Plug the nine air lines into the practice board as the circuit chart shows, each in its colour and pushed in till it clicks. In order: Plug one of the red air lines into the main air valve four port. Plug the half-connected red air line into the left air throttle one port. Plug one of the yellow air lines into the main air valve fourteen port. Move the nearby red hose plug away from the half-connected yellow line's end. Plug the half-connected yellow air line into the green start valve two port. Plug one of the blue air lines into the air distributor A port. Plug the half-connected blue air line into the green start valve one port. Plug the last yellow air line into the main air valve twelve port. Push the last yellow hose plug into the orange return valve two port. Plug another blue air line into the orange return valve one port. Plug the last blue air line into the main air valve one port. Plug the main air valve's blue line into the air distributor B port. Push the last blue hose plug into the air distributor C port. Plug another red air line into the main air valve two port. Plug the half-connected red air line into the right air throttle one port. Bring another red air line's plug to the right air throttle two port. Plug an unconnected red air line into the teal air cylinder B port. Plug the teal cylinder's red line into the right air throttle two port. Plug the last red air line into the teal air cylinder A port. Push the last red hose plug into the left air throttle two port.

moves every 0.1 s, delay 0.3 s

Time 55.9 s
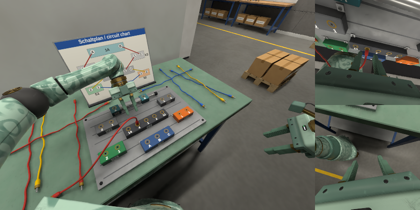C547 R598597292466592517545500589044e637546210 L470601332534577446584501554032e407557305 E506547

R513477455e479511461
R509479455499500500500e480502466
R503485462497500497500e484497473
R497491472496499495500e489496481
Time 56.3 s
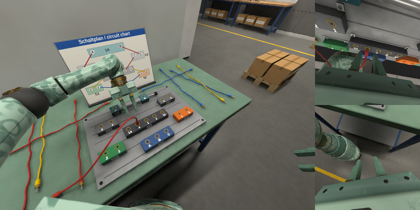C547 R607587274457588522544499590034e628555189 L470601332534577446584501554032e407557305 E506547

R497495485497499496500
hold
L500500500
hold
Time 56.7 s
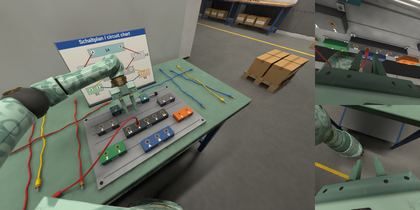C547 R608582259461590519544499590034e622554180 L470602332534577446584501554032e407557305 E506547

hold
hold
R499499499 L499500499
hold
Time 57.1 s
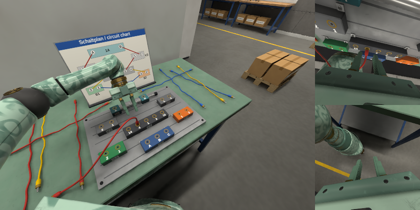C547 R608582259462591518543500590034e622554180 L470602332534577446584501554032e407557305 E506547

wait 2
B500500501
B499500507
B498501518
B497502530
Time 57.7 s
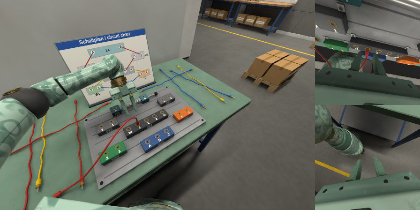C547 R608582259462591518543500590034e622554180 L470602332534577446584501554032e407558305 E506547

B496503542
R499499500 B495504553
B495504561
B494504567
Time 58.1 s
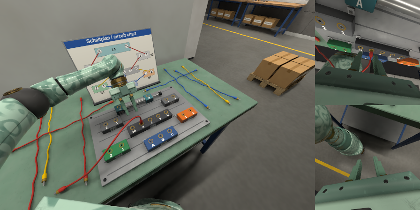C547 R608582259462591518543500590034e623554182 L470602332534577446584501554032e405557303 E506547

B493504572
B492505575
B493505574
B493505571
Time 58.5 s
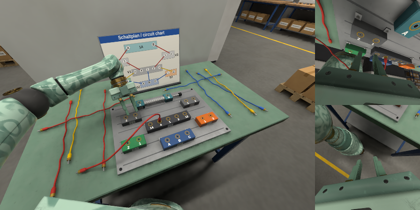C547 R608581259462591518543500590034e623554183 L470602332534577446584501554032e404557301 E506547

B494504567
B494504560
B495503551
B496502541
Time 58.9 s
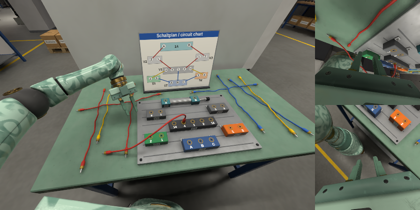C547 R608581259462591518543500590034e623554182 L470602332534577446584501554032e405558302 E506547

B497502529
B499502516
hold
hold
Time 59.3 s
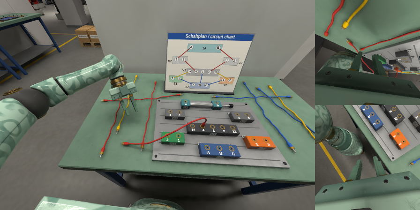C547 R608581259462591518543500590034e623554181 L470602332534577446584500554032e406558304 E506547

hold
hold
hold
hold
